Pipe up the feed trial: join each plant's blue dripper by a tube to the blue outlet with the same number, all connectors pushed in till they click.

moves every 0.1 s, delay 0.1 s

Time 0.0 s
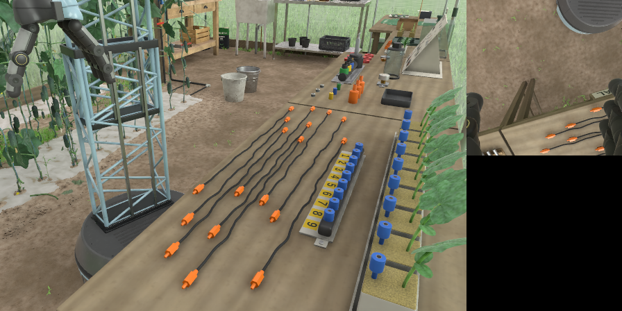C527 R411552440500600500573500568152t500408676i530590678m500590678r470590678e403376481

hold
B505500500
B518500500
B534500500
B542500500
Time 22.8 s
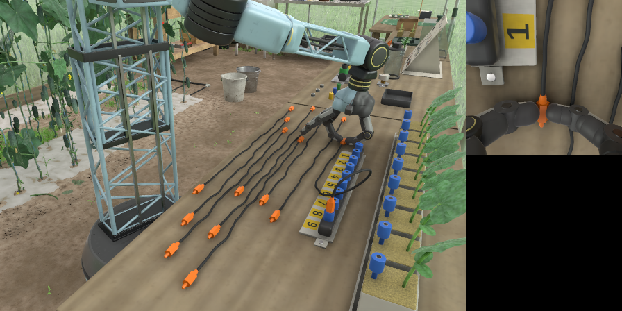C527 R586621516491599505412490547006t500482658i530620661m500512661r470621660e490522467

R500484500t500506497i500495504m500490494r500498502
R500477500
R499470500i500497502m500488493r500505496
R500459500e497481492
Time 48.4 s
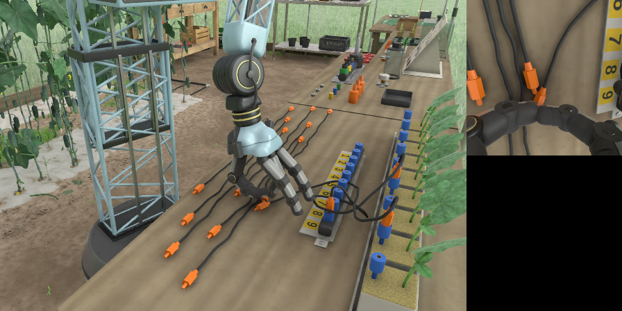C527 R518615428522597486582474449000t500483659i530595676m500500656r470594676e515444486

hold
hold
R500500500
hold
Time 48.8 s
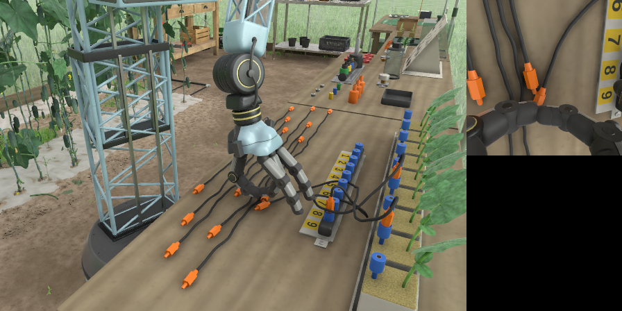C527 R518615428522597487582474449000t500483659i530595676m500500656r470594676e515444486

R499492498t500519488i500503499m500480486r500504498
R497480495501500501500t500506495i500514493m500499497r500515492
R494476490501500502500t500494498i500522487m500519503r500522487
R490481485502500504500t500489499m500526504r500521487
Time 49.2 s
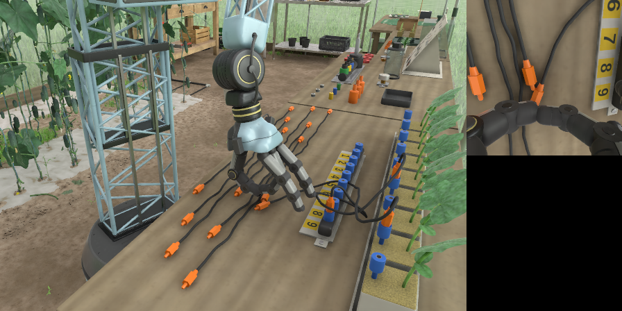C527 R518611427522597487582475449000t500483660i530600674m500500656r470599674e513441486

R492490487502500504500t500489501i500515489m500522505r500514490
R496496493t500493500i500510492r500510492
Ri500507494
hold
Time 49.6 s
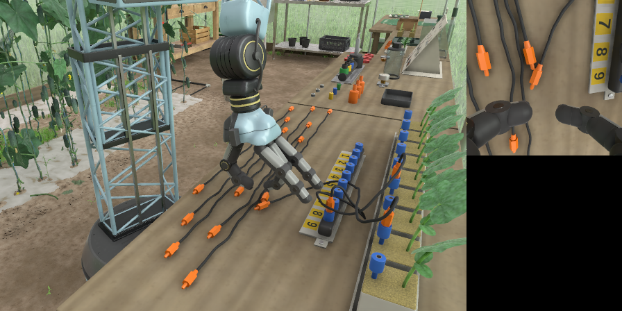C527 R515606423518598489583479449027t500473659i530621660m500524660r470621660e512437486

hold
R501504502
R502510505
R503517508
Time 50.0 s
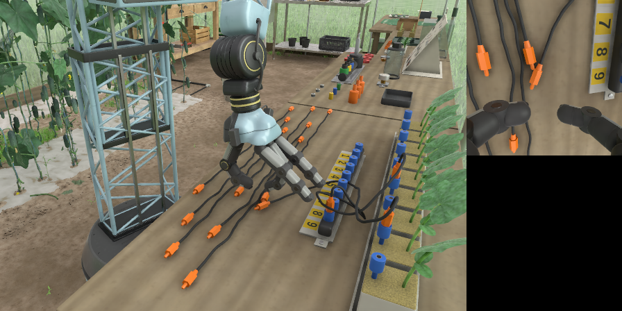C527 R515606423517598489583479449030t500472658i530625657m500525660r470624657e512438486

R504521510500499500500
R505521510
R504521509
R503518506
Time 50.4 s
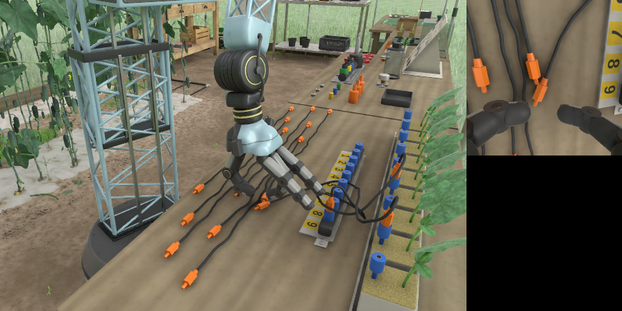C527 R517614427517598489584480450030t500472658i530625657m500525660r470624657e514443485

R501514503t500502500m500499500
R501510501t500506500m500496500
R501508500t500506500m500495500
R501506500m500495500
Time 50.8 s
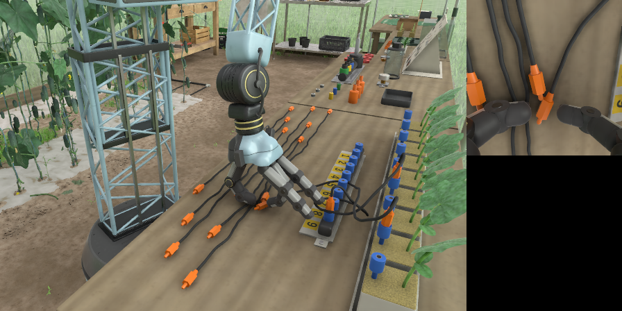C527 R517621429517598489584479449027t500474658i530625656m500524660r470624657e514448484

Rt500498501m500495500
Rm500495500
R502504499500499499500m500495500
Rm500495500
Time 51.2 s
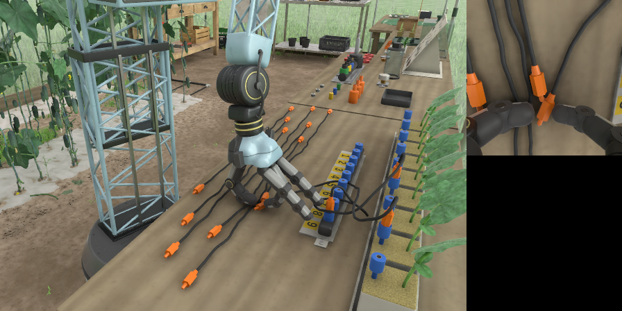C527 R517621429517598489584480449018t500476656i530625656m500518660r470624657e515449484

Rm500495500
Rm500495500
Rt500503501i500498502m500496498r500499501
Rt500510498i500494505m500486492r500494505
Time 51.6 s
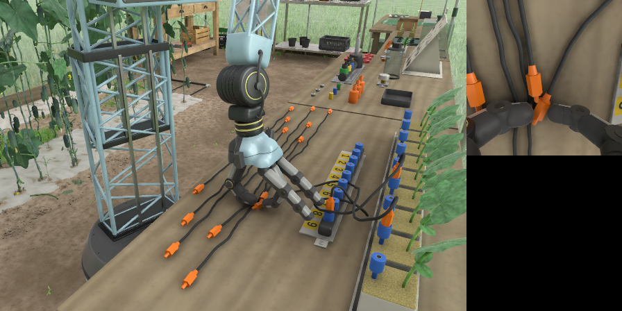C527 R517621429517598490584480450013t500476656i530625656m500513660r470624657e514449484

Rt500517493i500493506m500476483r500493506
Rt500520490i500493506m500472479r500492506
Ri500492506r500492506
Rt500520490i500492506r500492506
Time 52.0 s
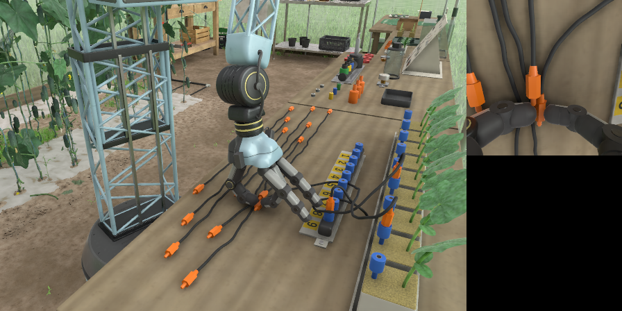C527 R517621429518598489584479450007t500479656i530620661m500510659r470618663e514449484

Ri500492506m500471479r500492505
Ri500492505r500492505
Ri500492505r500492505
Rt500520489i500492505m500470478r500492505
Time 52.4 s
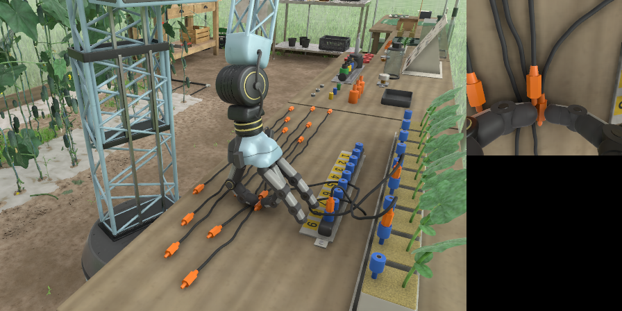C527 R517621429518598489584479450007t500480656i530612667m500510659r470608669e514449484

Ri500492505r500492504
Ri500492505r500494503
Ri500492505r500495502
hold
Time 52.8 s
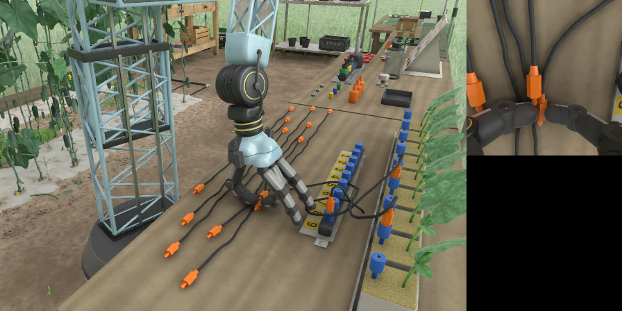C527 R517621429518598489584479450007t500480656i530604672m500510660r470598675e514449484

hold
Ri500498501r500498501
hold
hold
R501503500
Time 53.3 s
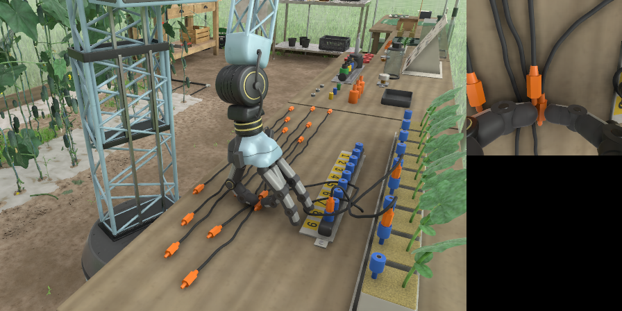C527 R517621429518598489584479450007t500480656i530601674m500510660r470595676e514449483

R501500500
R501498499
R501495499t500521488m500469476
R499491498
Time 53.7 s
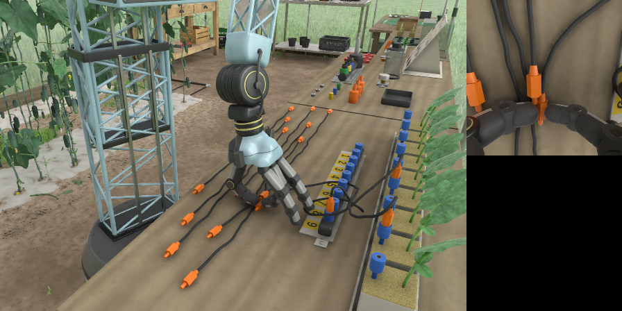C527 R518621428518598489584479450006t500481657i530600674m500510661r470594676e514448484

R498489498
R498488497i500498501m500467475
R498489496
R498492497
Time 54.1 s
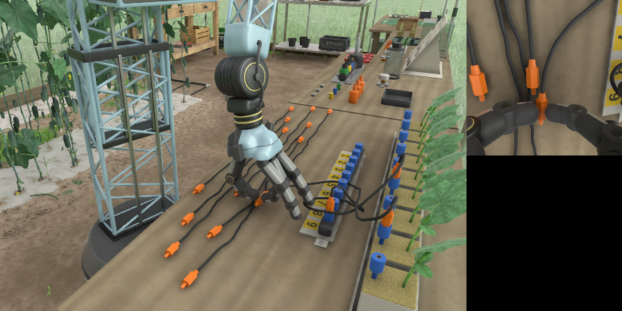C527 R517616427518598489584479450006t500481658i530600675m500511662r470594676e513445484

R499497498t500521487m500467474
hold
hold
R500498497500503500500
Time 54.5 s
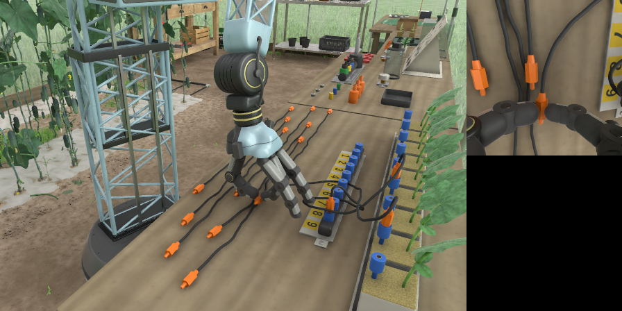C527 R517615427518598489584479450005t500482658i530599675m500510662r470594676e513443484

R499496493500507500500
R499493489500511500500
R499493486500513500500
R500493484500514500500
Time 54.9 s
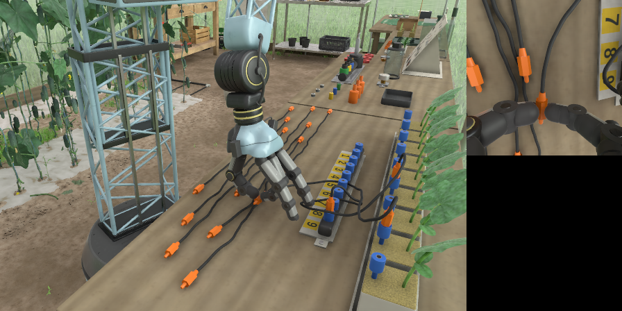C527 R516613423517598487578479441005t500482658i530599675m500511662r470594676e513443485

R501496482500515500500
R504500480500516500500
R508506480500515500500
R508512484500511500500
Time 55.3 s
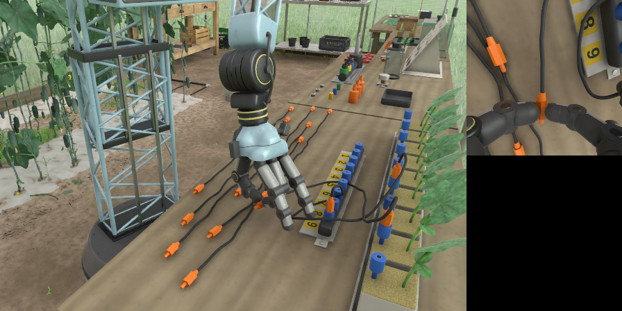C527 R518612416514598485563479425005t500482658i530599675m500511662r470594676e514444486

R506516489500508500500
R503515494
R501513497
R499510499499500500500
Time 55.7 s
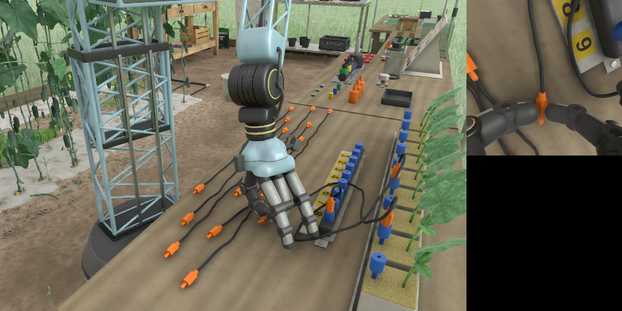C527 R520618411512598484555480419005t500482658i530599675m500511662r470594676e518453486

R500507500t500521486r500501500
R500503500t500515491i500506496m500476482r500508496
Rt500502498i500518489m500496493r500519490
Rt500494499i500520487m500511497r500522486
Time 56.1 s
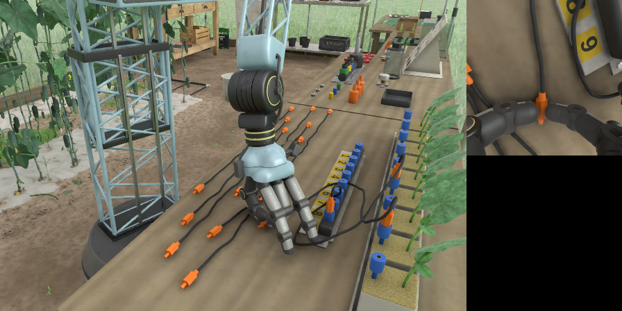C527 R520620411512598483556479420005t500481659i530602673m500510662r470599674e517455485

Rt500492499i500520485m500515499r500520486
Rt500492500i500512490m500515501r500511491
Rt500496500i500505495m500507501r500509492
Ri500502498m500501500
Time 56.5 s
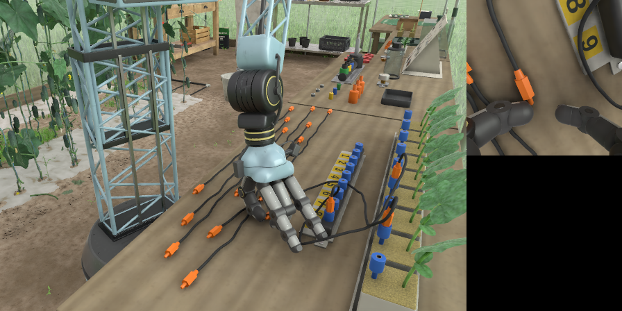C527 R520620411512598483556479420026t500474658i530624658m500524660r470621660e517455485

Ri500502498r500503497
Ri500503497r500504496
R501500500501500500500i500504496
R501500500503500501500
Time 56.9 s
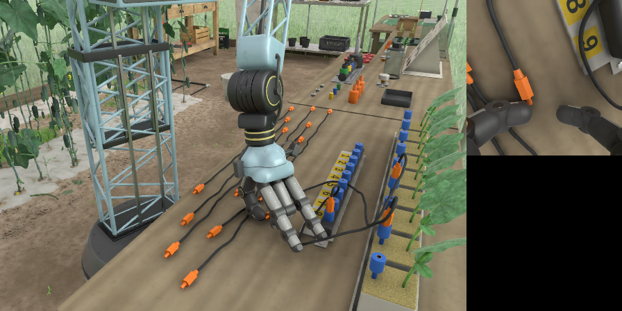C527 R520620411512598483556479419027t500474657i530622660m500524660r470621660e517455485

R501499499505500503500
R500500499506500505500
R500500499506500505500
R500500500505500504500
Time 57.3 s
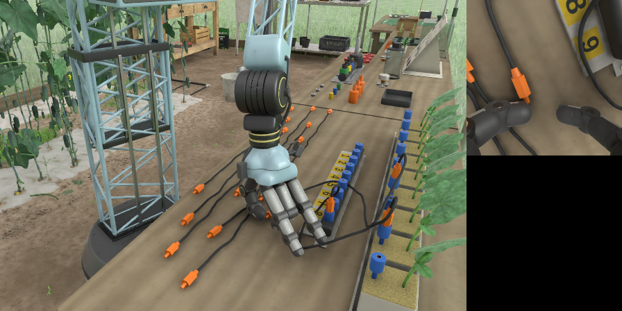C527 R520620411507599490556488418027t500474657i530622660m500524660r470622660e521459488

R499500500504501503500
hold
hold
hold
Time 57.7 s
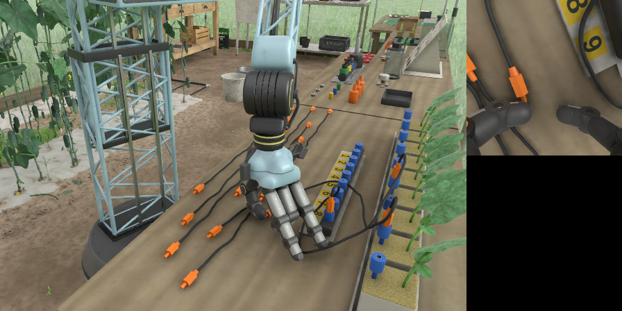C527 R520620411504600494556493417027t500474657i530622660m500524660r470622660e523463490

hold
hold
R499495501t500499500m500501500
R499490503
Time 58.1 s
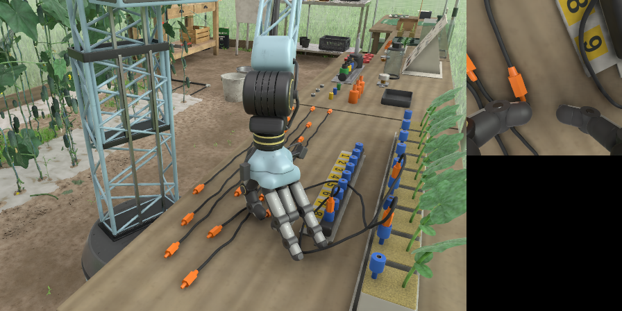C527 R520620411504600494556493418027t500474657i530622660m500524660r470622660e523463490

R501488508500502500500
R503491514501505500500
R505496518501507500500e506491511
R505501520501507501500e508495513
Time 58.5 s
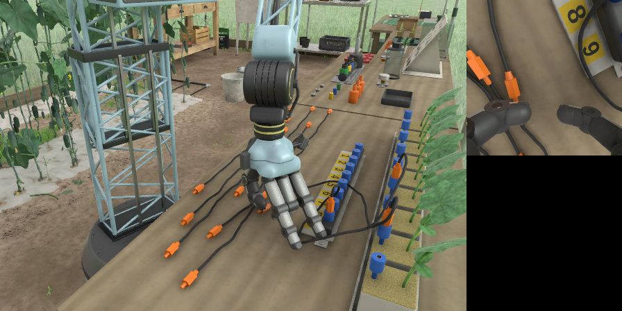C527 R520616415504600495552493415028t500473657i530622660m500525660r470622660e525459493

R505505516500506501500
R504509511500504500500
R502511506500502500500
R500510502t500502500i500503497m500499500r500503497
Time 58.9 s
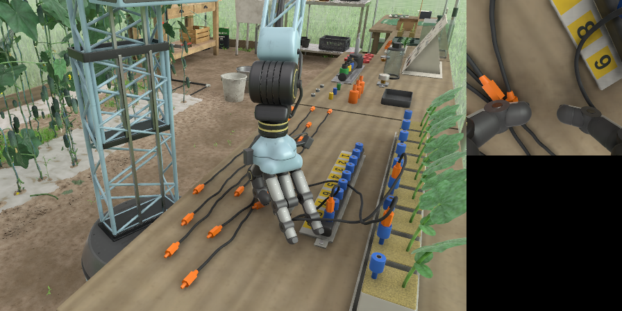C527 R522619421503600494546494411028t500473657i530622660m500525660r470622660e527459497

R500508501t500505500m500496500
R500508501
R499508500t500502502m500496500
Rt500501503m500496501
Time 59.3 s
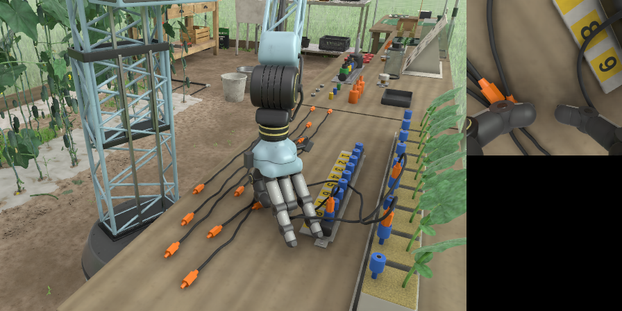C527 R522620422502600495545495411019t500479655i530621660m500522660r470621661e528461497

R500507500m500496501
Rt500502502m500495500
Rt500502502m500495500
Rt500503502m500495500
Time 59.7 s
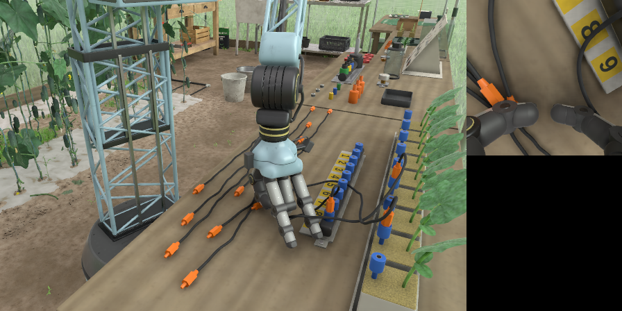C527 R522620421502600496545496411011t500482656i530621660m500517660r470621661e528462497

Rt500503502m500495500
Rt500503502m500495500
Rt500503502m500495500
Rt500503502m500495500
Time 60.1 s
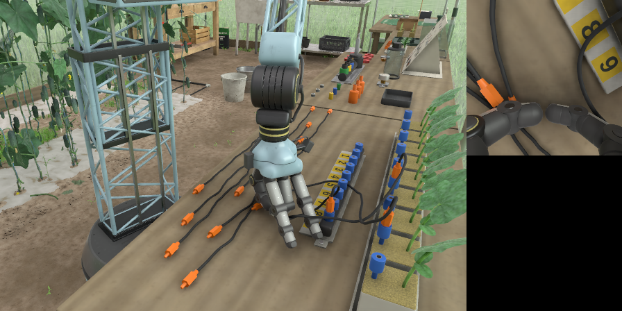C527 R522620422502600496546496411001t500487657i530621660m500511660r470621661e528462497

Rt500503501
R500506500t500503501i500505496r500505496
R500502500t500499501m500502499
R499497501t500491501i500503497m500509499
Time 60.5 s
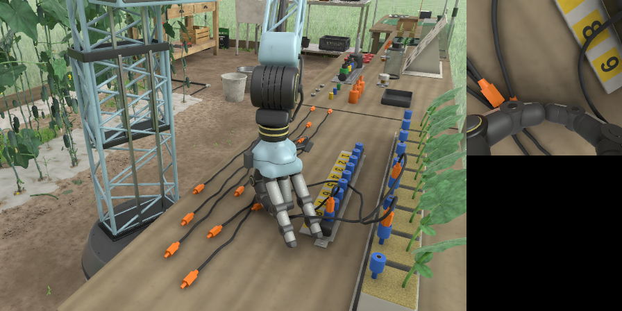C527 R522620422502600496546495411000t500489657i530623658m500509661r470623659e528461497

R498491503499500499500t500487501m500513499r500501499
R496484506t500488501
R495482510500498500500t500493500
R494483513500497500500
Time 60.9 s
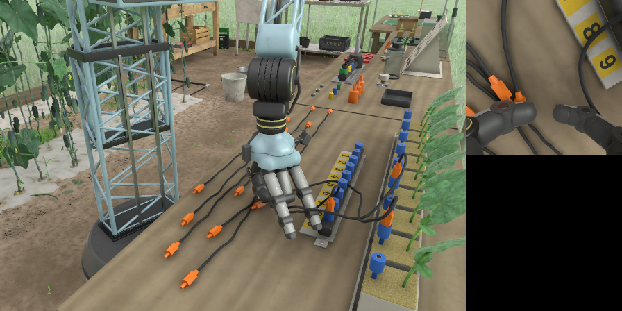C527 R521616424503600495546494411020t500478658i530625657m500521660r470625657e528457498

R493485514500497500500e497479504
R494485512500497500500t500499500e497480504
R495488510501498501500e498485504
R497492508e499490504
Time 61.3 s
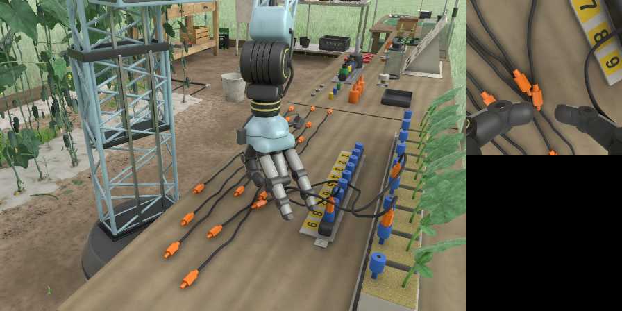C527 R518609429503600495550494414023t500476658i530625657m500522660r470625657e526448500

R498496505501499500500e500495503
Re500499501
R499500500500500500500
hold
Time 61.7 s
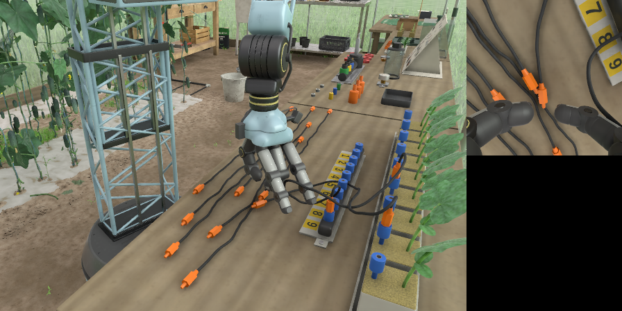C527 R518608431503600496551495414023t500476658i530625657m500522660r470625657e526445501

R500500500
hold
R500499500500499500500t500502500m500498500
R500498501501496501500i500499501m500497499
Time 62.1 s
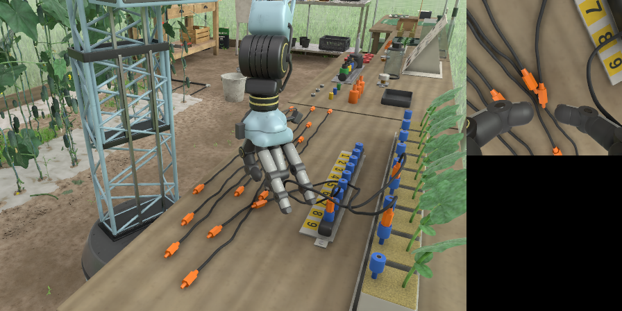C527 R518608431503600496551495414023t500476658i530625657m500522660r470625657e526445501

R500497502501492501500t500505498i500495504m500491496r500496503
R501497503501488501500t500501500i500501500m500499500r500500499
R501496504502486502500t500504499i500498502m500495498r500497502
R500495505502485502500t500500501i500503498m500503502r500503498
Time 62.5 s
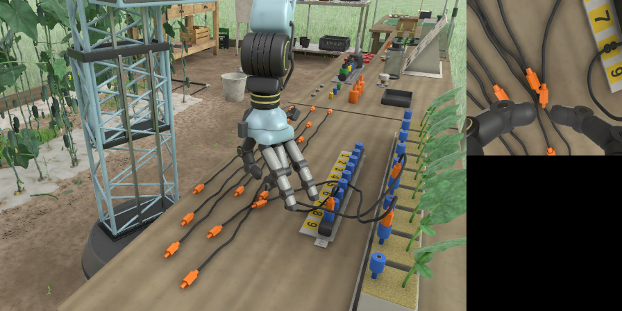C527 R518607432502600497561497421015t500479657i530623658m500517659r470622658e526445501

R501495505502484502500
R500494504502484502500
R500495504502484502500t500499500e499495501
R501496504502487502500e499496500
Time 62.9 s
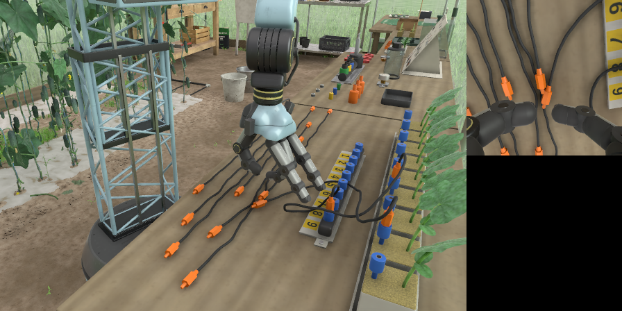C527 R518604434499600500578501437016t500479658i530625657m500519660r470625657e527443503

R501497503502490502500
R500498501
R499499501500498500500
hold
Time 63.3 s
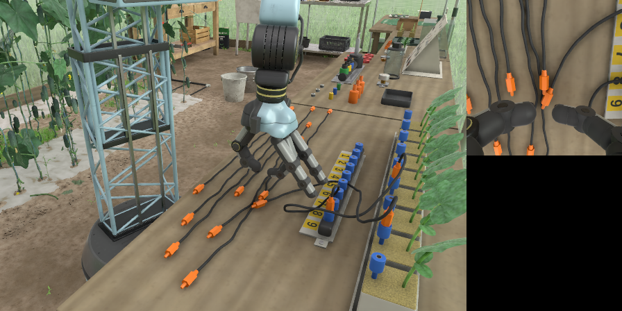C527 R518603435497600502585504447017t500478658i530625657m500519660r470625657e526442503

hold
R499501498500506500500t500499500m500501500
R498502496500511500500
R497502495500515500500
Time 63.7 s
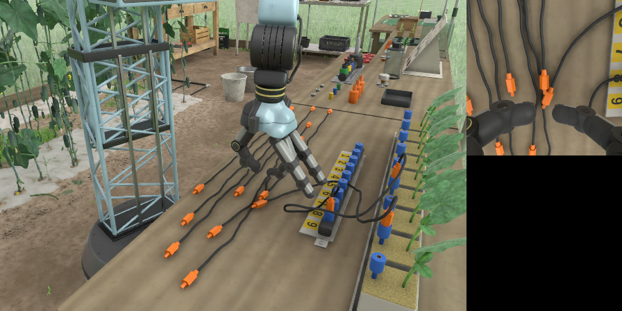C527 R518603434497600502582503443018t500478658i530625657m500520660r470625657e526442503

R497502494499518499500
R496502494499519499500
R496503495499519499500
R496503495499519499500
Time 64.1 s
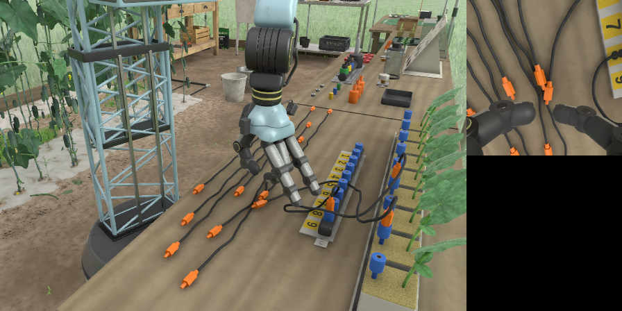C527 R516604432498600502565502424019t500478658i530625657m500520660r470625657e527445503

R496503494499519499500e500506497
R496505494499519500500e500508496
R497509494499518500500
R498515495499513500500
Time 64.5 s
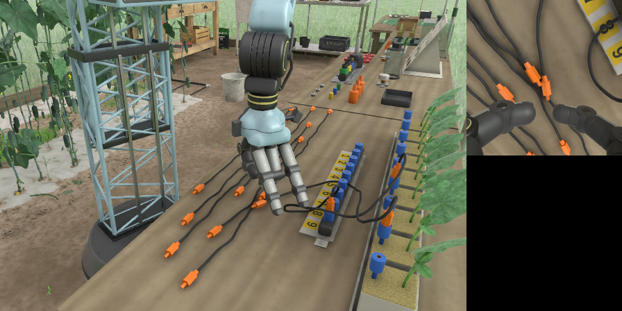C527 R515606429499600501542501409019t500478658i530625657m500520660r470625657e528447502

R499520496
R500521497499495499500
R500518499499487499500
R500513500499487499500
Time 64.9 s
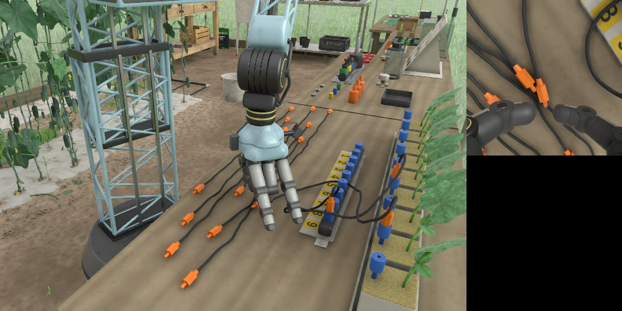C527 R515614428500600500539500408019t500478658i530625657m500520660r470625657e528454499

R500512501499491499500
R499510500499495500500
R499508500500497500500
R501504500
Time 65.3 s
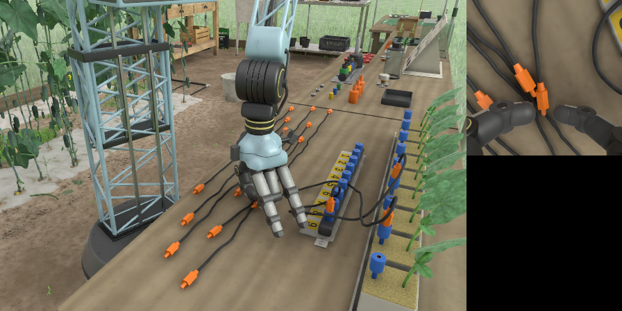C527 R514619428500600499550499413019t500478658i530625657m500520660r470625657e527457497

R502501498
R504500494500501500500
R505500492500502500500
R507500491499503499500
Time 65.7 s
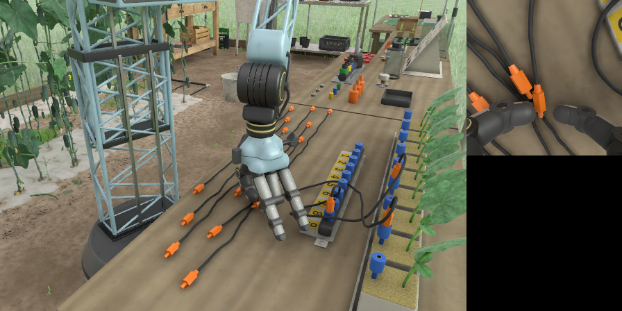C527 R516620426501600499550499413019t500478658i530625657m500520660r470625657e527458496

R508501491498503499500
R509502491497502499500
R510503493498502499500
R508503495498502499500
